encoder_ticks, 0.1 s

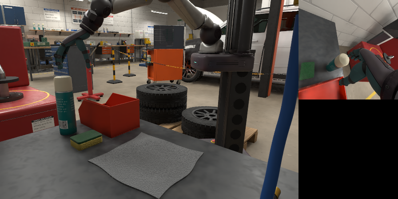R joints -27 58 17 51 138 -44 -134, 692 381 269, -1 -1 -100, 99 15 -1, 87, tips 15 -4 125, 21 98 125, 4 98 125, -12 99 122, -28 99 105. Torso joints 583. Camera 430 1182 346, -3 -97 -26, -100 3 0
1745,2711,2240,2624,3618,1549,526,87,15,-4,125,21,98,125,4,98,125,-12,99,122,-28,99,105,583

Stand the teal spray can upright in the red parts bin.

1739,2832,2271,2413,3635,1489,428,87,15,-4,125,21,98,125,4,98,125,-13,100,122,-28,99,105,583
